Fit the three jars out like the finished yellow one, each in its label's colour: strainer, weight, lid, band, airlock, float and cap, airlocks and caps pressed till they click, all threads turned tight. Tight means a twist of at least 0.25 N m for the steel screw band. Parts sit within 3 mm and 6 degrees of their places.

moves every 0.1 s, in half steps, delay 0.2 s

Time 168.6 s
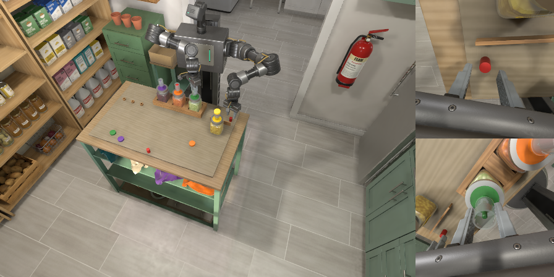C553 R476782559500600500447500585033e422697588 L538816534500600500420500560042e591725554

hold
hold
hold
R500498500
R500486500
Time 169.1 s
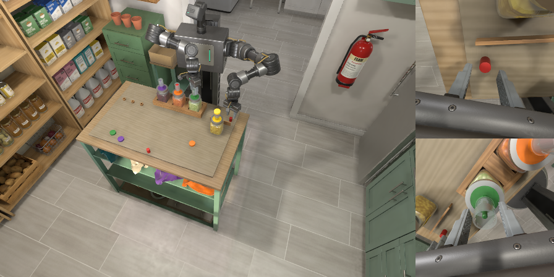C553 R476782559500600500447500585046e422697588 L538816534500600500420500560042e591725554

R500468500
R497442497498496501500e511462531
R492428491498494504500e517452541
R478444474495488507500
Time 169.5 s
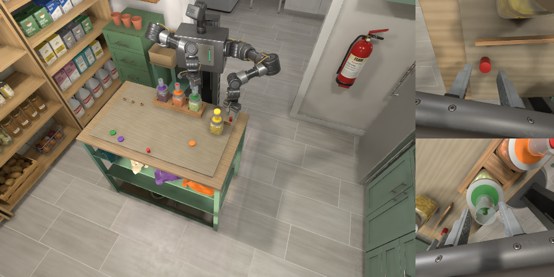C553 R476778559500600500447500585046e422695589 L538816534500600500420500560042e591725554

R462478456494484508496
R442514434492478512500
R431538417491476514500
R425550411488474513500
